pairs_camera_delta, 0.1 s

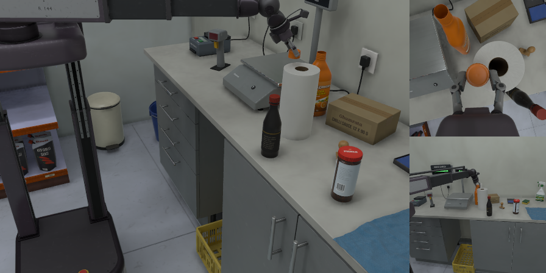R 316 -301 1458, 54 67 51, 20 49 -85, 41. Camera 781, 0 -86 -51

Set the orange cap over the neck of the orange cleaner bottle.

position x=+38 y=-18 z=+29 rotation rx=+0.3 ry=-1.9 rz=-1.2 grip=-6
